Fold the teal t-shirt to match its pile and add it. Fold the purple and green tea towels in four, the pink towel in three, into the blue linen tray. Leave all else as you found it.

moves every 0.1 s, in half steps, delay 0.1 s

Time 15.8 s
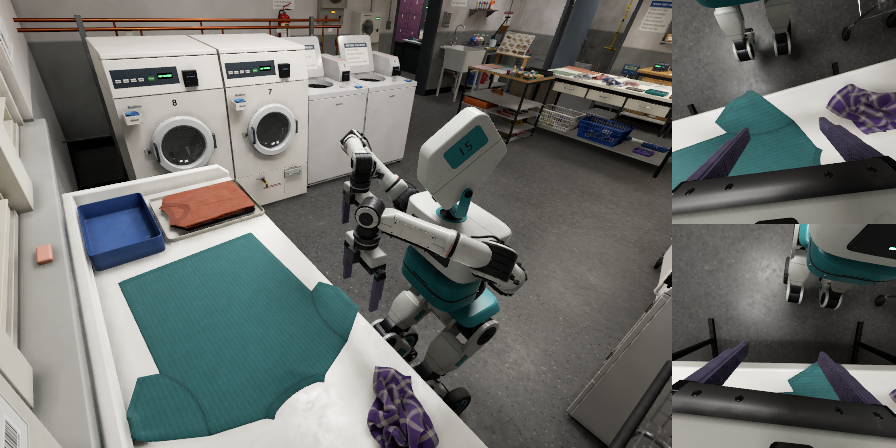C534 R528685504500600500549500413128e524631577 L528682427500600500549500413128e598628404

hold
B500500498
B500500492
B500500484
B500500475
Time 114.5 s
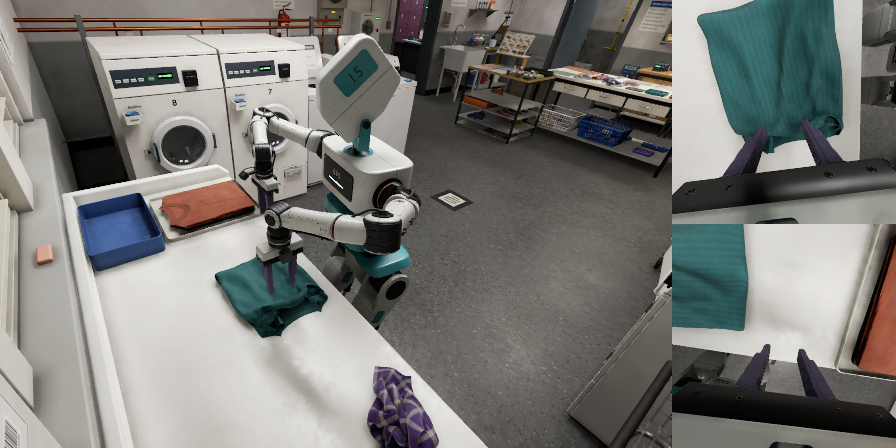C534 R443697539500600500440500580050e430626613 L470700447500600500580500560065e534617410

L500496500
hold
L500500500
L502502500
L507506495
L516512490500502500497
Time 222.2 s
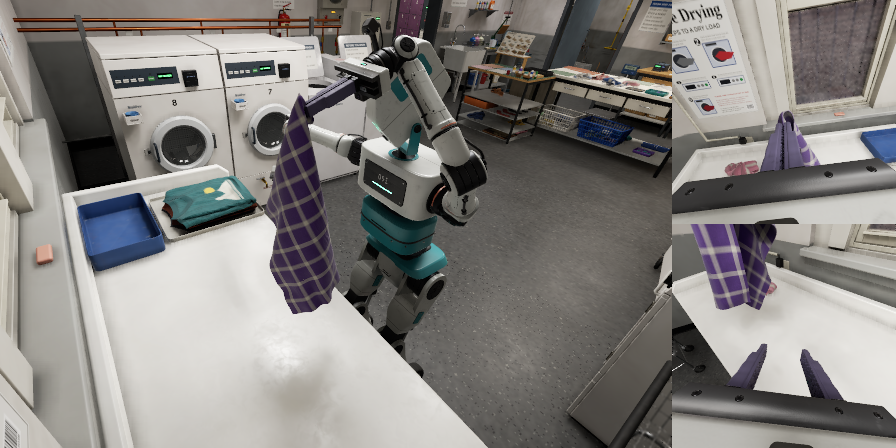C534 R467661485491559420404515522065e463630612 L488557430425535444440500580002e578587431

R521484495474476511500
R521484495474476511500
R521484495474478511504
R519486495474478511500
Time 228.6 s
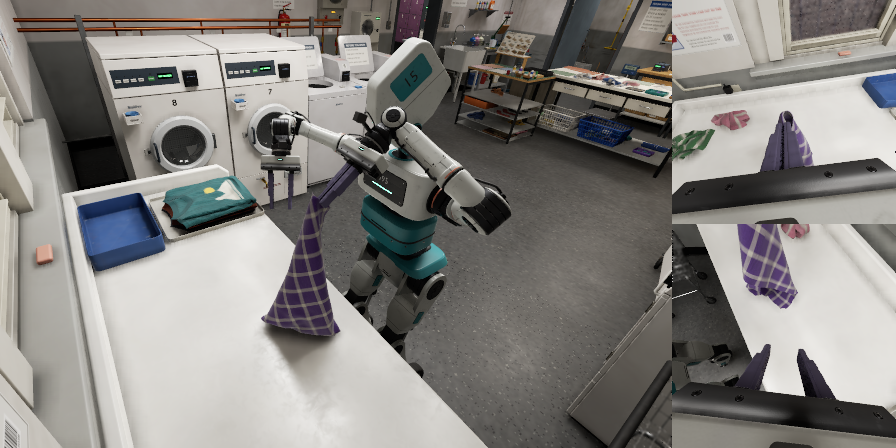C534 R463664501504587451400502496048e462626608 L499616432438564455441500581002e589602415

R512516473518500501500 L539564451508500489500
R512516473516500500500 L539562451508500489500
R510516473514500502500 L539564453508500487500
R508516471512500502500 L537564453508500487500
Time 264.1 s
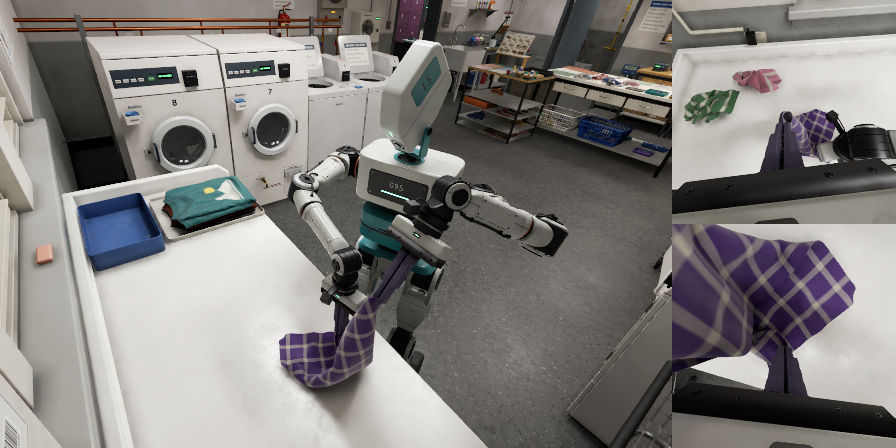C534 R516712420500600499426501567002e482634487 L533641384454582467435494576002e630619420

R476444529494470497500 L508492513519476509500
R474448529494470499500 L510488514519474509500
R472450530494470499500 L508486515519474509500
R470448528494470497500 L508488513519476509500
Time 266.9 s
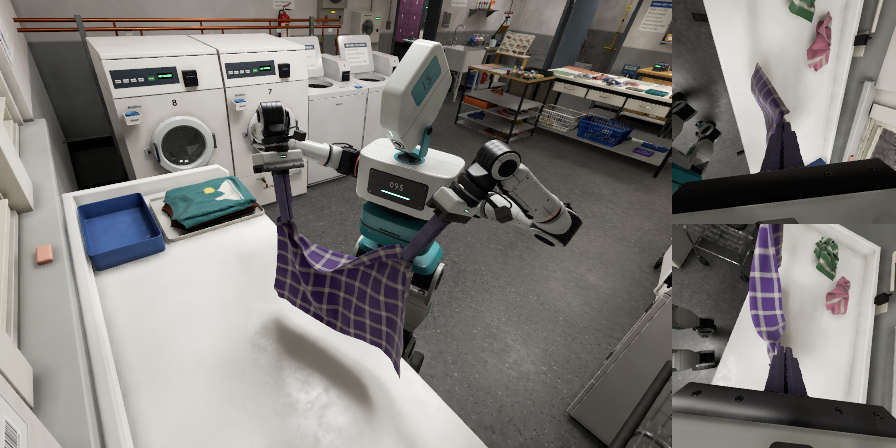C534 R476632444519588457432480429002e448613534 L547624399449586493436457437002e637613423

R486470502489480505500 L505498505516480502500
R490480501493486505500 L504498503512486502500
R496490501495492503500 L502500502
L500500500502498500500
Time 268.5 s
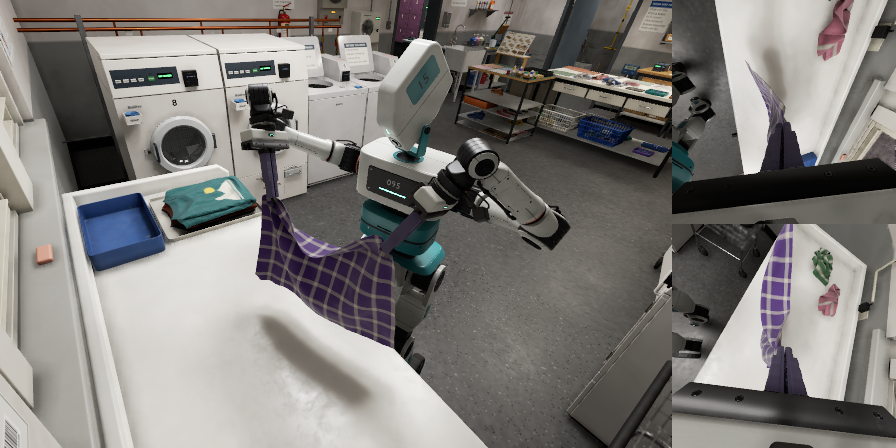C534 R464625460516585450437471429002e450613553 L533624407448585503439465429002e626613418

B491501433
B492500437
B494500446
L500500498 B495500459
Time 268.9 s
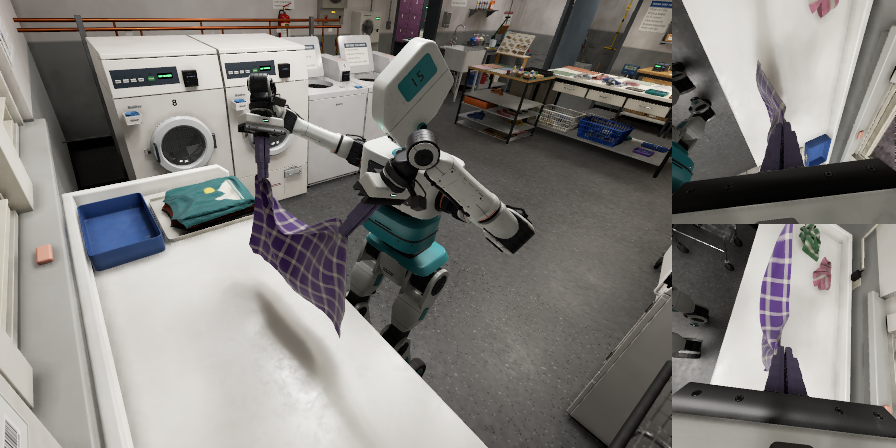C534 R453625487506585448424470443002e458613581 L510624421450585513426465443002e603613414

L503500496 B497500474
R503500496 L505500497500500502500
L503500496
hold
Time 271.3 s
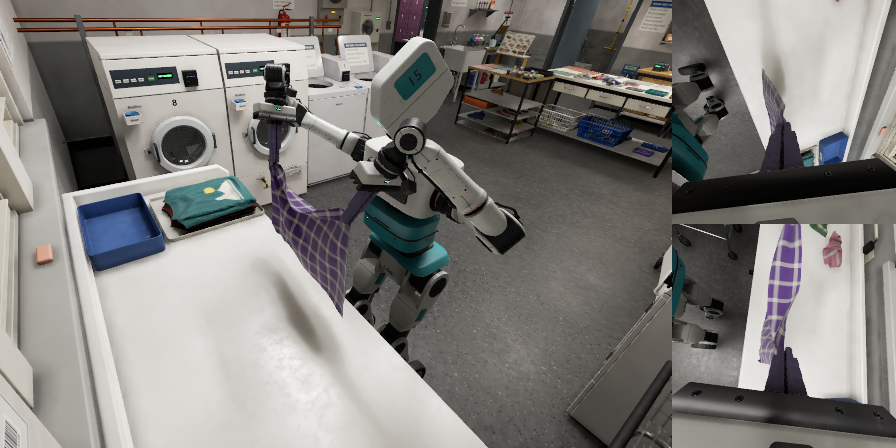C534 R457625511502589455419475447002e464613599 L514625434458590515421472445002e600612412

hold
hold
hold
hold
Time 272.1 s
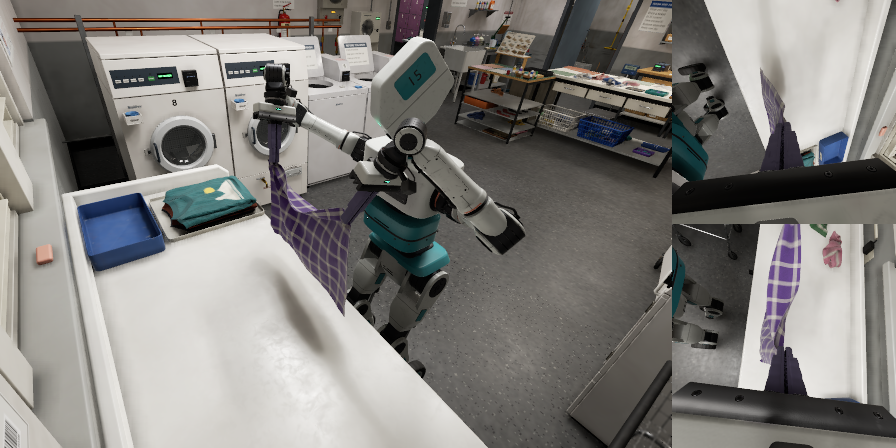C534 R458625511502589455419475447002e464613599 L514625434458589515421472445002e600612412

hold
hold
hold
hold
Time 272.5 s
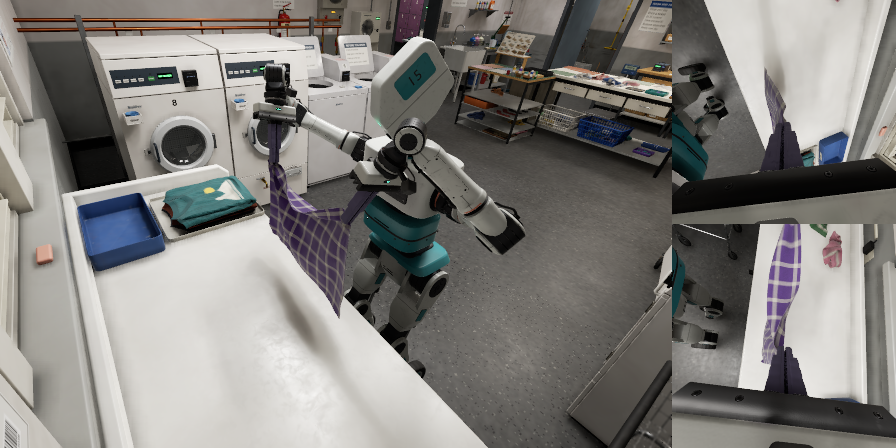C534 R458625511502589455419475447002e464613599 L514625434458589515421472445002e600612412

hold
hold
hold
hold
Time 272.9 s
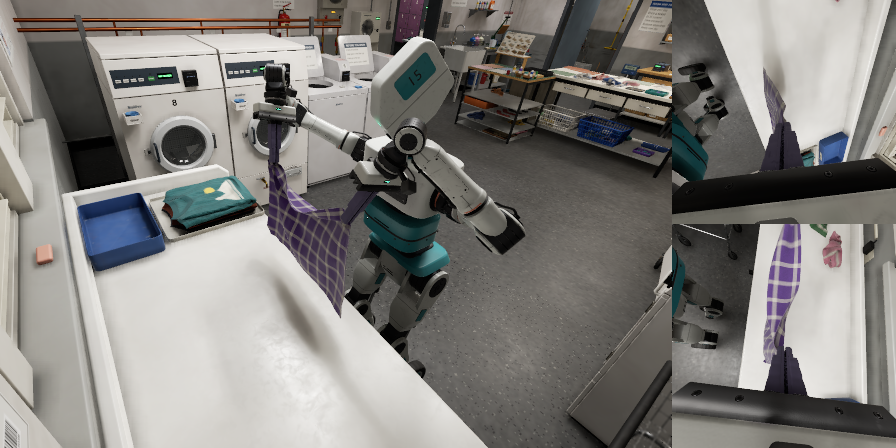C534 R458625511502589455419475447002e464613599 L514625434458589515421472445002e600612412

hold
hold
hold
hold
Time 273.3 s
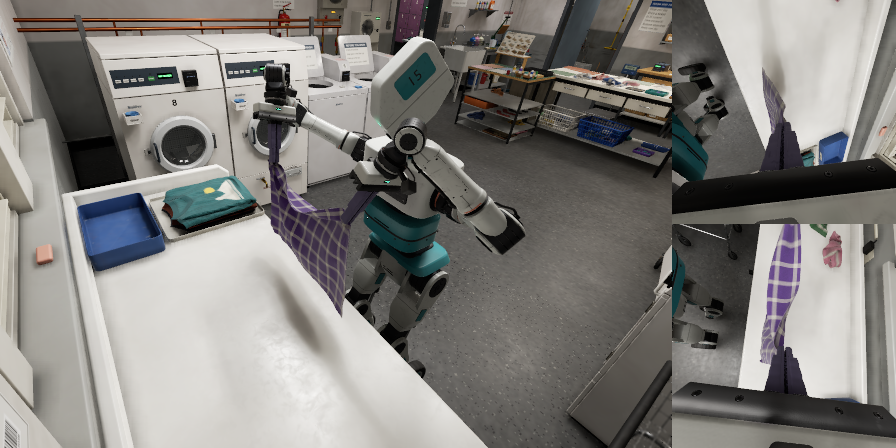C534 R458625511502589455419475447002e464613599 L514625434458589515421472445002e600612412

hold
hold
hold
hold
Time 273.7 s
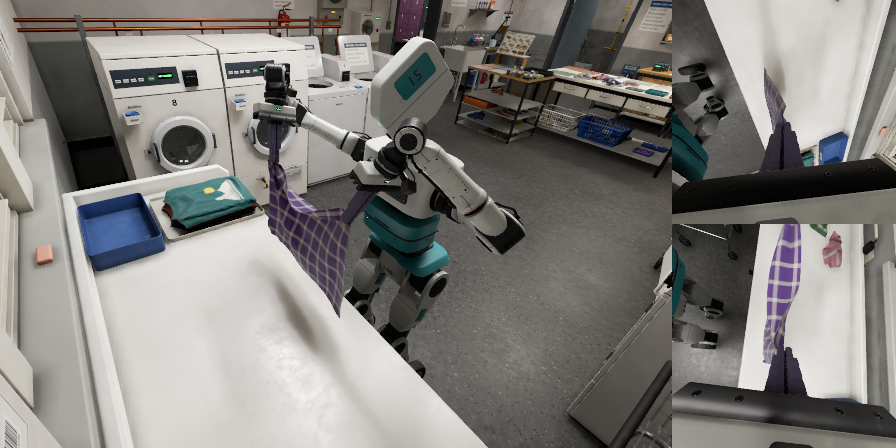C534 R458625511502589455419475447002e464613599 L514625434458589515421472445002e600612412

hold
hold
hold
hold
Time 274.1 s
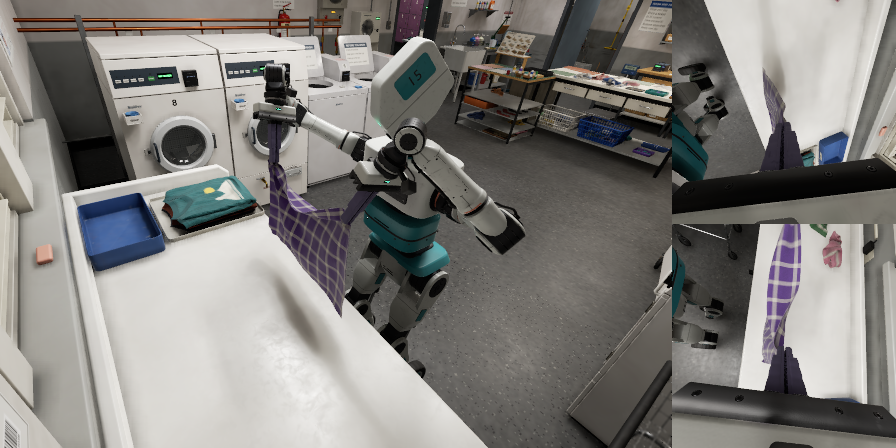C534 R458625511502589455419475447002e464613599 L514625434458589515421472445002e600612412

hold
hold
R502500500 L502500502
R511500510504500501500 L513500508498500498500
R522502519508500501500 L528502514497498494500
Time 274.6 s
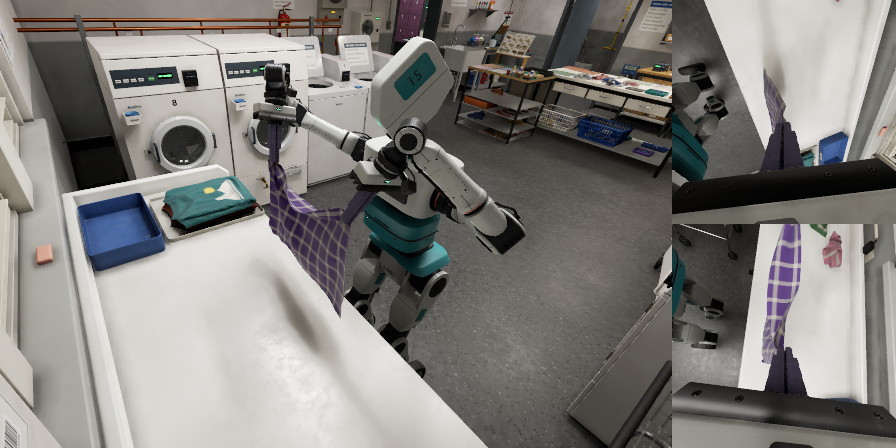C534 R458625511502589455419475447002e464613599 L514625434458590515421472445002e600612412

R534504531512500504500 L543504522495498489500
R541506538514500502500 L555506528494500487500e522484505
R543510540516500502500 L557510528492500485500e529476508
R543514540518498502500e512482516 L553514528494498483500e527474510
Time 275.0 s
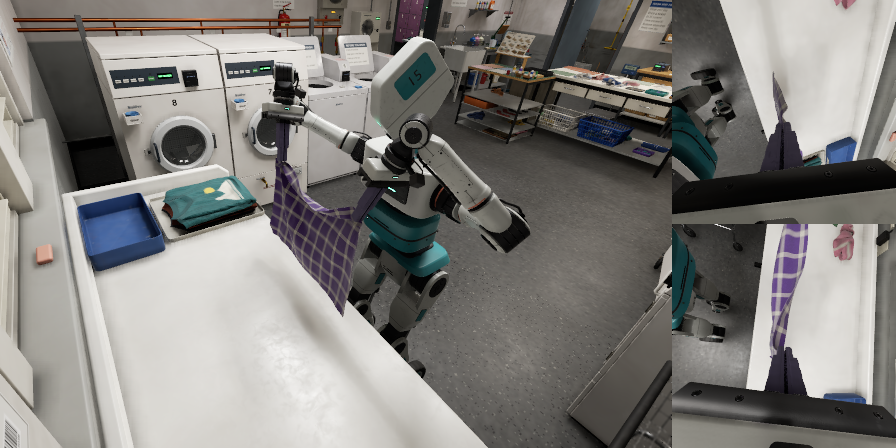C534 R464626517500593462419478445002e465612601 L523626438464593511420475445002e603611413

R539516536516498500500e516478518 L547518527496498485500e525478510
R538520532514500500500e510488514 L545520524496500485500e525482510
R536528529512500498500e504500513 L541528524498500488500e525488508
R532538529512500498500 L537536523500500488500e527492506
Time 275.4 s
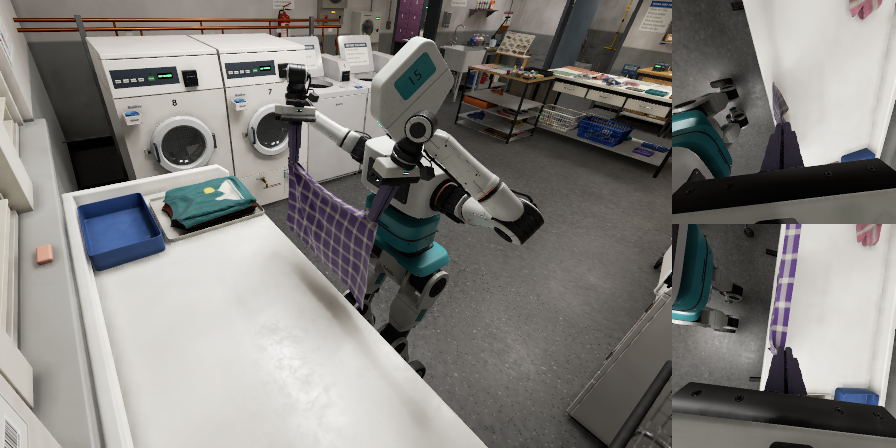C534 R473630525499596473420483442002e468609604 L534630444474596507418482445002e609606415

R531546526511500495500 L533546523500500488500e526498504
R529552522510500497500 L531550521499502490500e518506499
R522546517508500497500 L522546517499502492500
R514534512506500497500 L514536512501500494500
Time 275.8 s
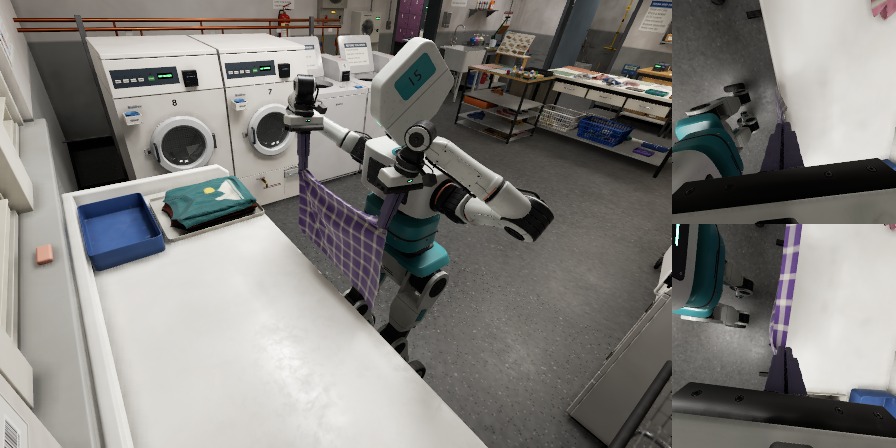C534 R480639531500598481420489441002e468611607 L541639449482598506417488446002e614606415

R507518507 L507518505501500496500
hold
L502500500
hold
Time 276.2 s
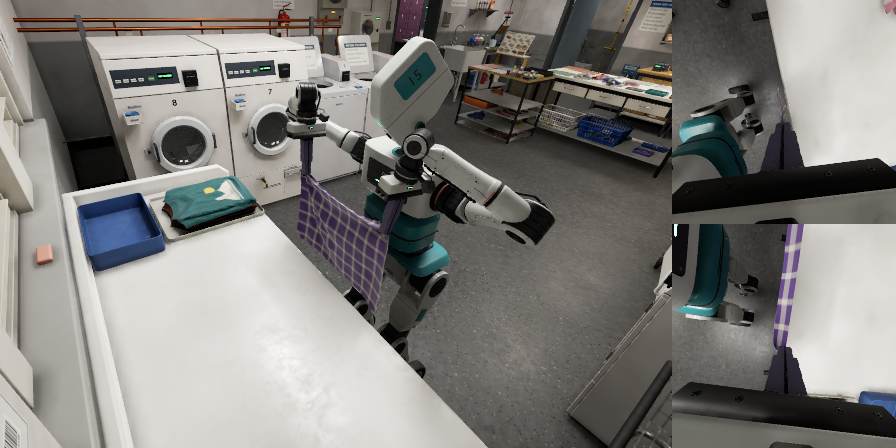C534 R482644533501599484420491441002e468613609 L543644450485599506417490446002e615607415

hold
R500500500
hold
L500498498
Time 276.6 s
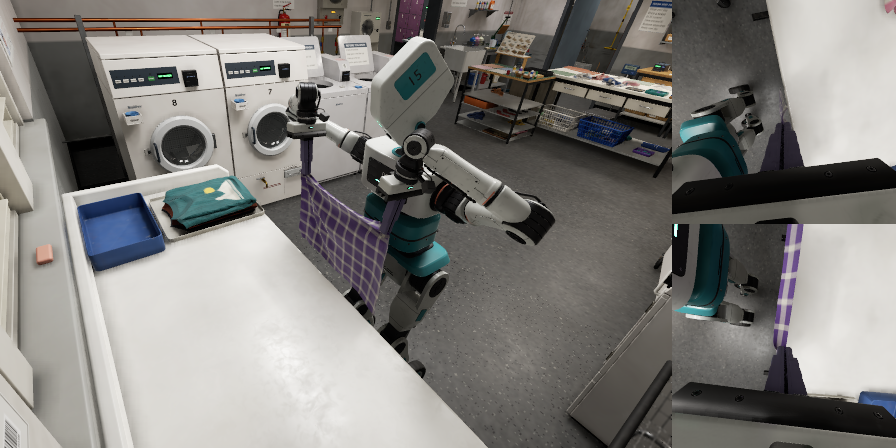C534 R482644533501599484420491441002e468613609 L543644451485599506417490446002e615607415

hold
hold
hold
hold
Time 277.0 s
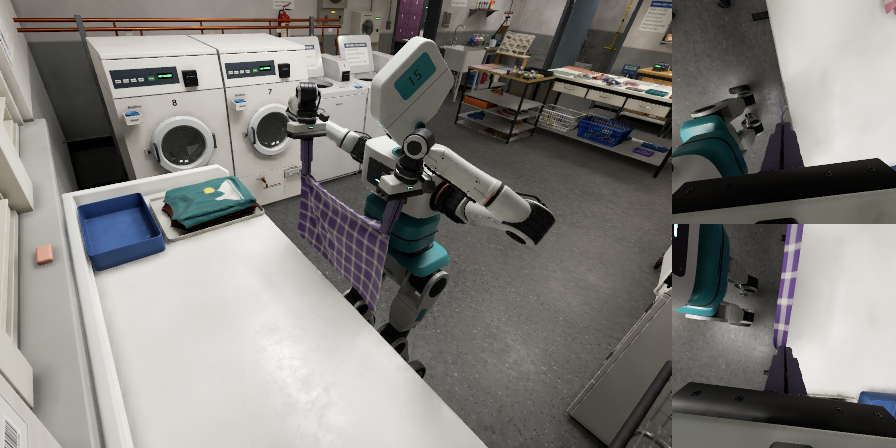C534 R482644533501599484420491441002e468613609 L543644450485599506417490446002e615607415

hold
hold
hold
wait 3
R492508517 L490508517
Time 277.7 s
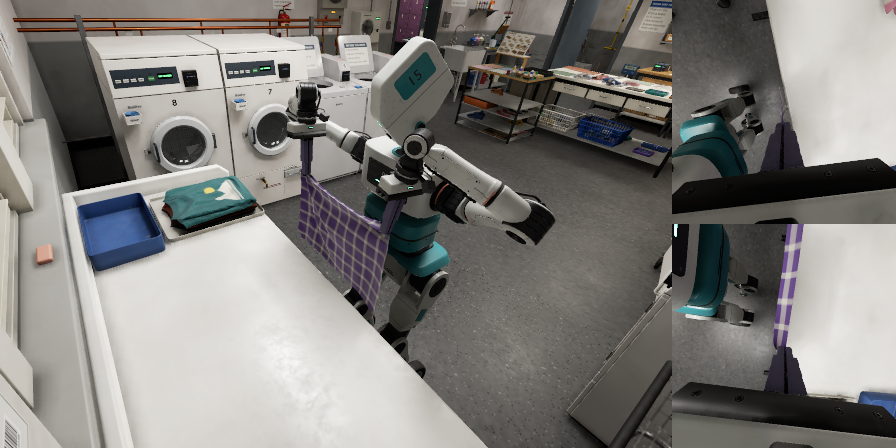C534 R482644533501599484420491441002e468613609 L543644450485599506417490446002e615607415

R479516537502500498500 L479516537502500498500
R466526556 L468526556503500496500
R458534567503500496500 L458534567
R456538569 L456538567502500498500
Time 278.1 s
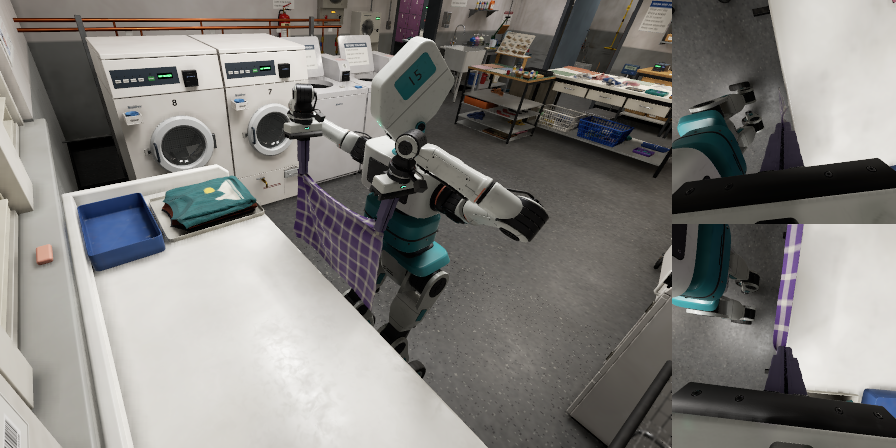C534 R478647539502599484420492441002e469618615 L539647457486599507417492446002e609605415

R457538565504500499500 L457540563503500496500
R458540557504498499500 L458540555503500496500e441484516
R459540549505500497500 L461540547
R462542541505500497500 L464542539504500499500
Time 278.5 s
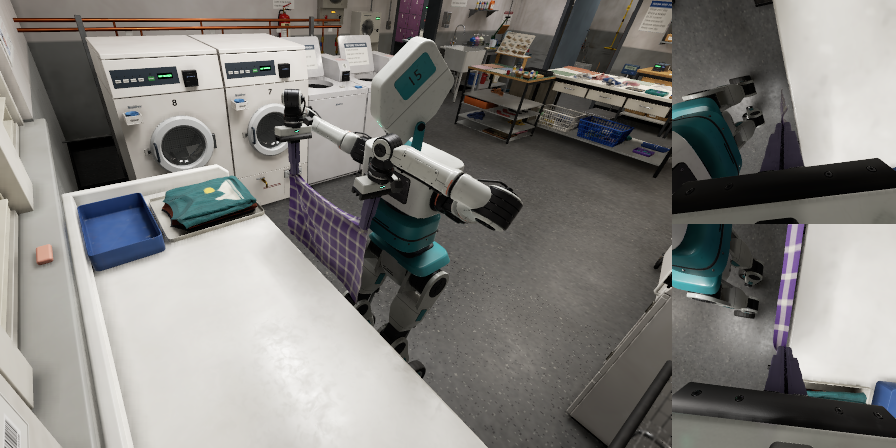C534 R468656553504599486420495440002e474627627 L530656471489599508416495445002e595600419

R465542532 L465542532504502499500
R469542522502500498500 L467544520502500498500
R472544514502500498500 L472544514502500498500
R475546505505500497500 L477546505503500496500
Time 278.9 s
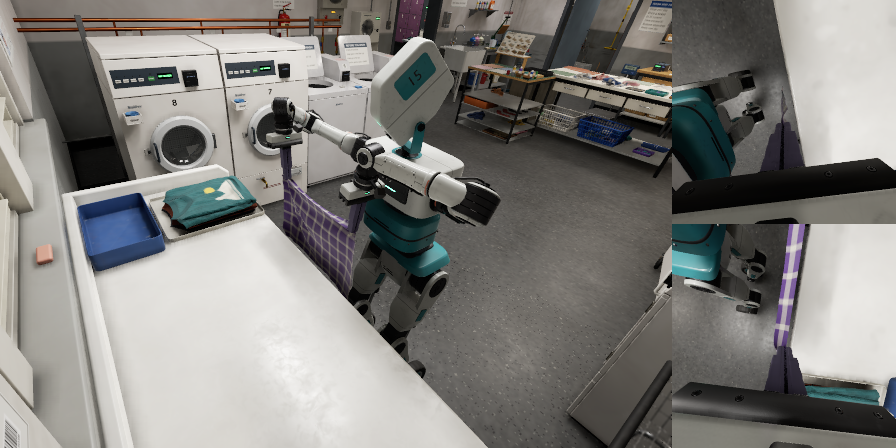C534 R461665561507599488420498440002e477632633 L522665478490599510416497446002e584601421

R478546495505500497500 L478546495505500497500
R476550485505500497500 L474550484505500497500
R469554477503500496500e486496482 L469554476505502497500
R461556472503500494500e480494473 L463558473503502494500
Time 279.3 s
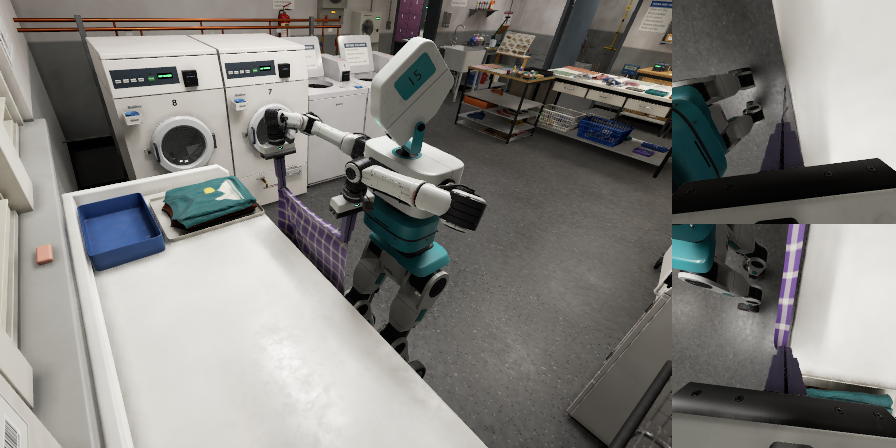C534 R455675560510599491420502440002e476634631 L517676477493599513416501446002e579606420

R458554470503500496500e474502466 L458556468503500494500
R456550468505500497500e471504460 L456548466503500494500
R454540465 L454540465503500496500
R453532463 L452534465500500500500
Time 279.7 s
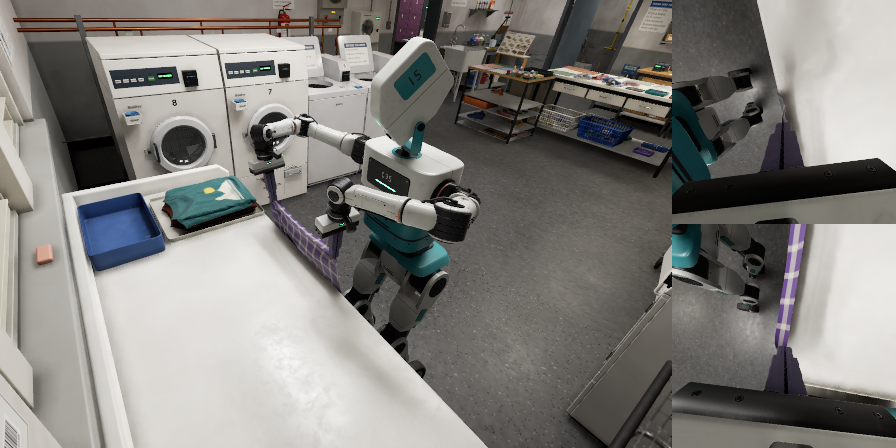C534 R447687553514599493420508440002e470634624 L508687471498599516416507447002e572614420

R450528465497500504500 L451528463497500506500
R449526463495500505500 L449524461495500507500
R445522460495500507500 L447522458495498505500
R443518458497500508500 L443520458497498506500
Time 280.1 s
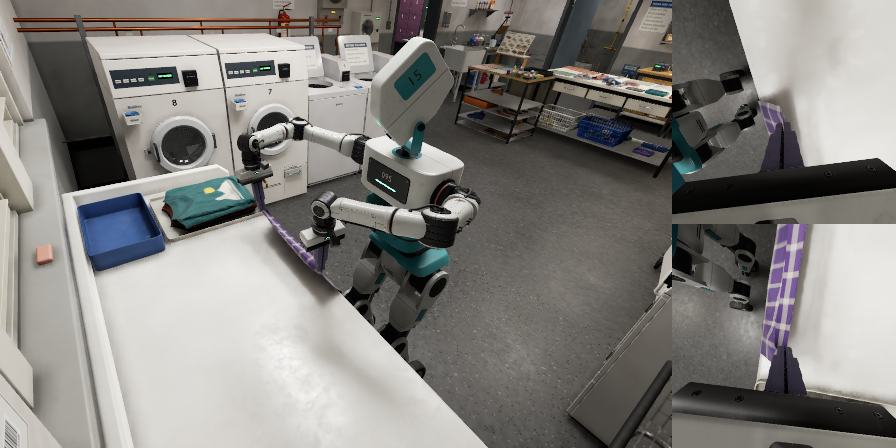C534 R437693546514599493420507440002e465635615 L499693464497599515416506447002e567619421

R443514458497500506500 L443516458497500508500
R445510458495500507500 L443510458495500507500
R443504458495502509500 L443504458493498507500
R443500460492502511500 L445500460493498509500
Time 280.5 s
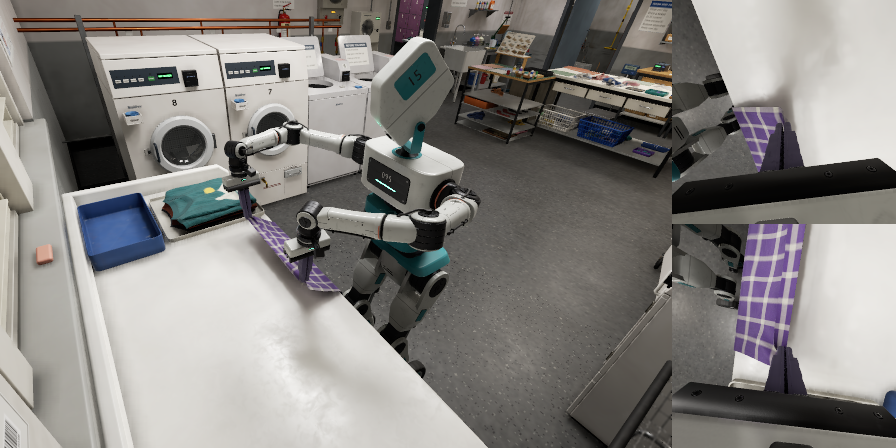C534 R424697536509599490420501440002e461635604 L485698453493599512416500446002e562623423

R445496460492500513500e491492462 L445496460490500513500
R445492460492500513500 L445492458490500513500
R445488458490502513500 L445488458490498513500
R443486458490502513500 L443486458490498513500
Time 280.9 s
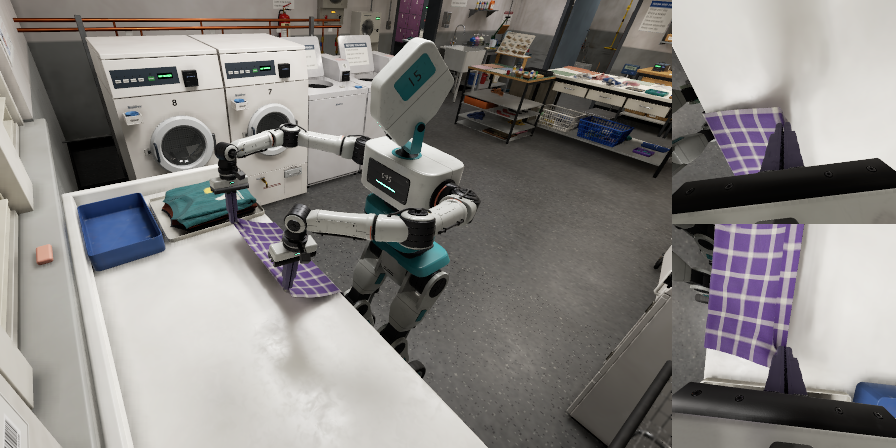C534 R413697528503599485420493440002e459635595 L475697446486599507416492446002e557624427

R445484460492502513500 L445484460490498513500
R456484468492500511500 L456484468492498511500
R469486477495500509500 L469486476495500507500
R483492490 L484492488
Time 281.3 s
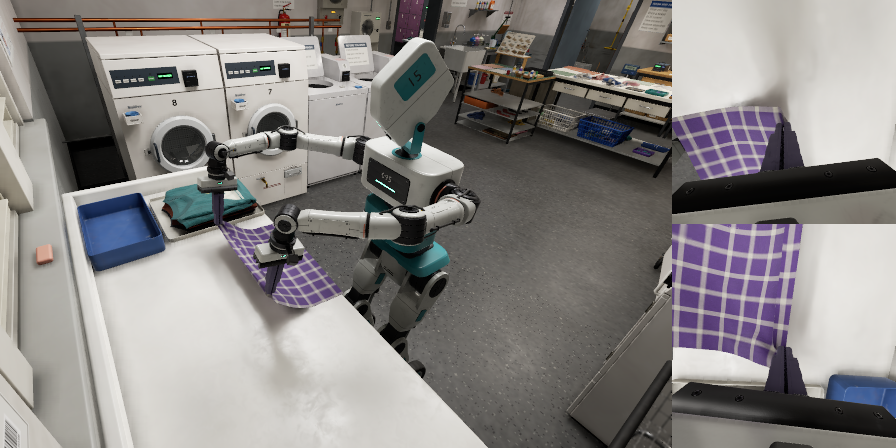C534 R400694519494597478421482442002e458634586 L462694436477597500418481446002e552625431

L494498497498500502500
L500500500
R500500500
hold
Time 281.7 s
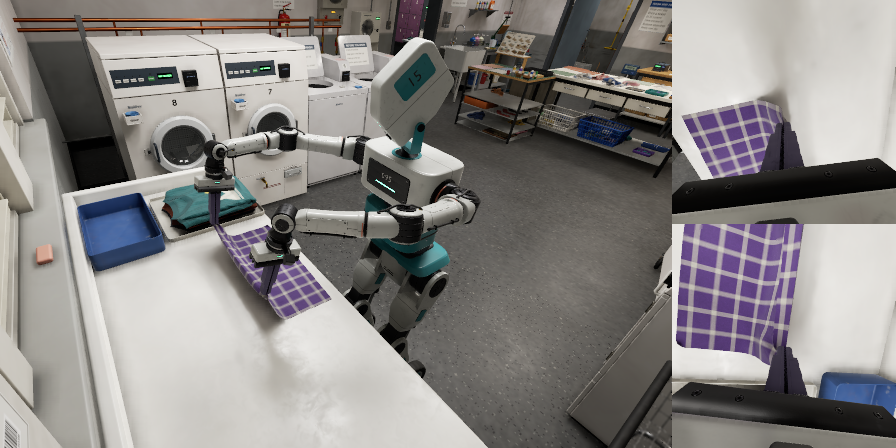C534 R398693517491597477421479442002e458634585 L460693435476597499418479446002e551625432

hold
hold
hold
hold
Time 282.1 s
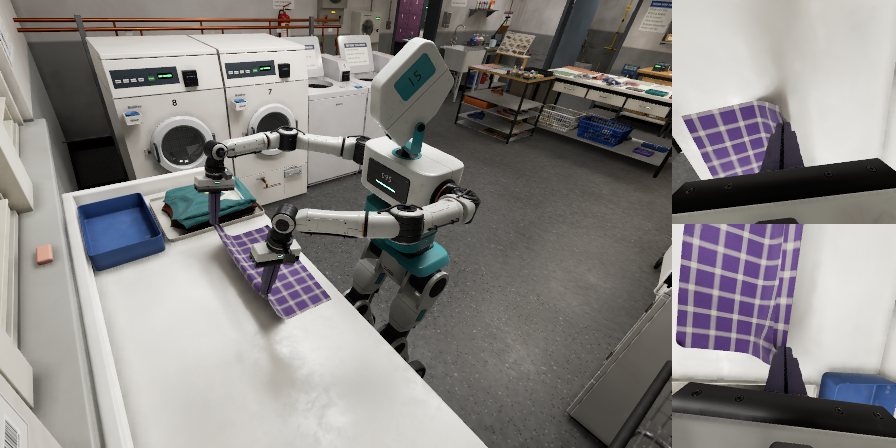C534 R398693517491597477421479442002e458634585 L460693435475597499418479446002e551625432

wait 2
R511498506498500502500 L509498505498500502500e516486490
R522496513495500503500 L521498511497498506500e525476479
R533496525495502505500 L532496519495498507500e538478471
R542498530493502507500 L541496524495500507500e545476470
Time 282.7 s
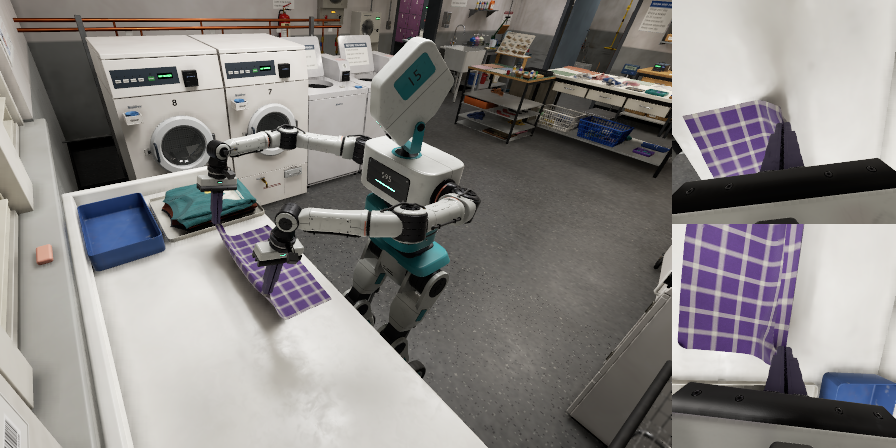C534 R401692518490596476421477443002e458634590 L462692436474596497419476446002e554622430

R548498531493500507500 L543496526495500507500e546476472
R550498531493500507500 L545498524495498509500
R548502529495500507500 L545502524493498507500
R548506529495502507500 L545506524493500505500
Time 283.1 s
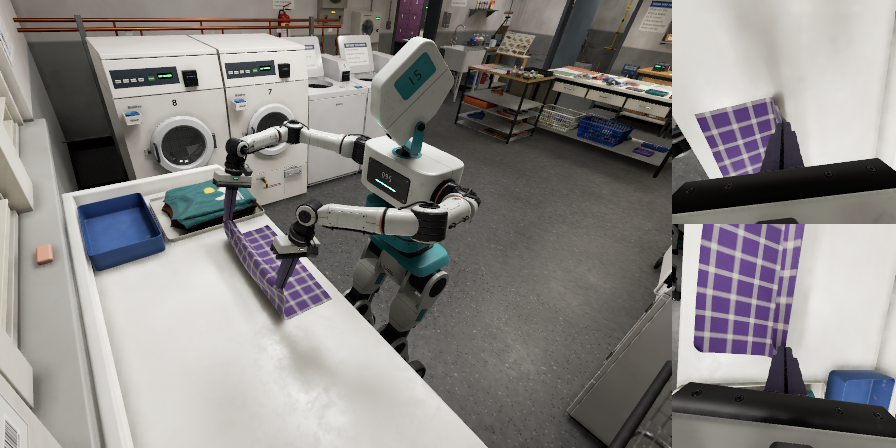C534 R411692525484594471422469445002e462635607 L471692441467594493422468447002e564617423

R546510529495502509500 L543512524491500507500
R546514529495500509500 L543516524491498507500
R546518529497500510500 L543518524493498505500
R545522528497502508500 L539520526493500505500
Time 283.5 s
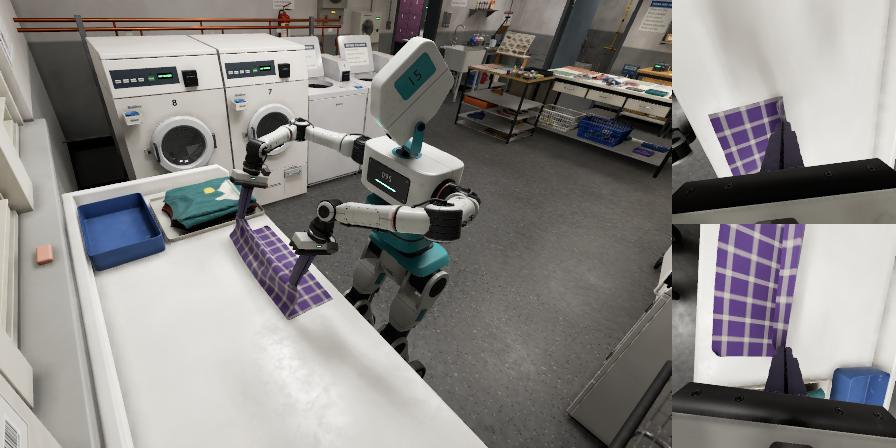C534 R421694531476591467424461447002e468637621 L481694447462591487424461448002e570614421

R535520523497502506500 L532522531494504503500e506568475
R524514515497500506500 L524516517494502501500e508638459
R519512511499500504500 L520512499496496501500e510624471
R520514513499500504500 L518512499495496503500e508586487
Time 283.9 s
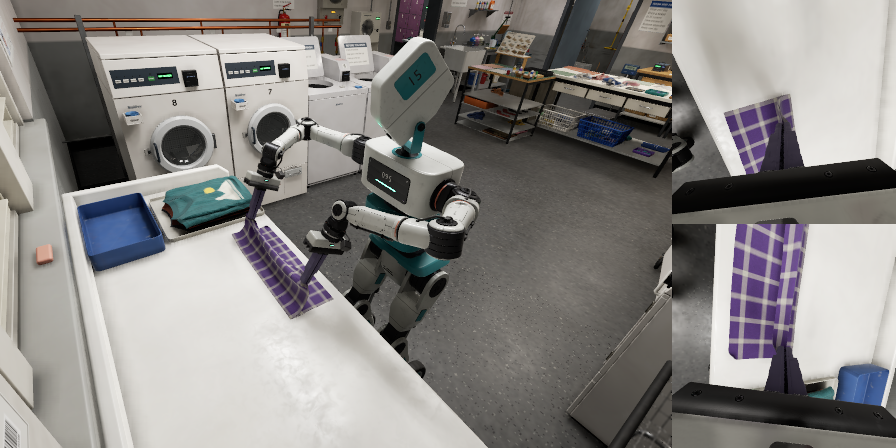C534 R429698536471589465426456449002e474639630 L488698452459589483425456451002e572628416

R526520520497500506500e510498514 L524520513493498505500e505594497
R531528523497500508500e530506534 L531530523493498505500e505614505
R535538527497502508500 L535540523493498505500e506620515
R533540527497502508500 L533540523491498505500e507606521
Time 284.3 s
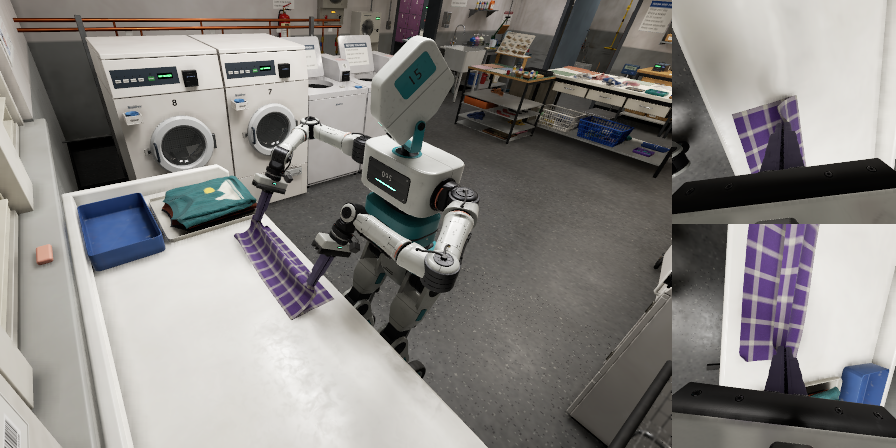C534 R434702540467587464428452449002e479640635 L493702455456587479427452451002e574650415

R525534522497500508500 L527534522492498503500e505580521
R518526515499500506500 L518526515494498503500e506554517
R511516508 L509516507e505528509
hold
